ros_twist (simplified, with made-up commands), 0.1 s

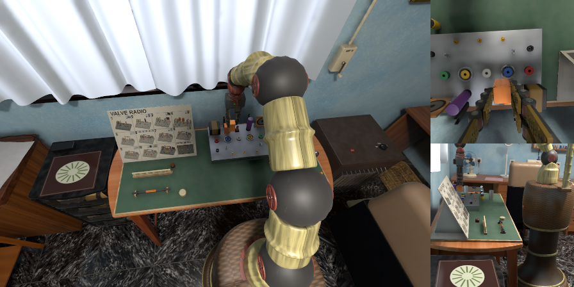R 687 -70 199, -1 1 -100, 12 99 1, 31. Base. Camera 50 174 959, 56 -13 -82, -23 -97 0

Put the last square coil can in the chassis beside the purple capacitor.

twist: {linear: {x: 0.100, y: -0.125, z: -0.017}, angular: {x: 0.02, y: -0.01, z: 0.05}}
gripper: {position: 0.022}
cmd_vel: {linear: {x: 0.000, y: 0.000}, angular: {z: 0.00}}
